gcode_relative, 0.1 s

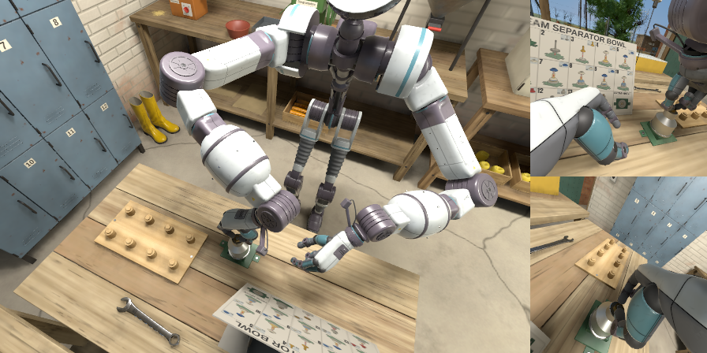R 719 -115 114, 1 -1 -100, -1 -100 1, 3, tips 25 43 133, 26 76 135, 9 56 78. L 679 81 94, -1 -70 -71, -100 1 0, 19, tips 21 -30 153, 22 -85 155, 9 -54 93. Base. Camera 1013 90 899, -56 -23 -79, -40 92 2

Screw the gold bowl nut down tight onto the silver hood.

T1 G91 G1 X0.0 Y0.0 Z0.0 A0.0 B0.0 C0.0 S0.0
T1 M100 (thumb) -0.8 -2.4 1.0
T1 M100 (index) -0.4 1.4 0.3
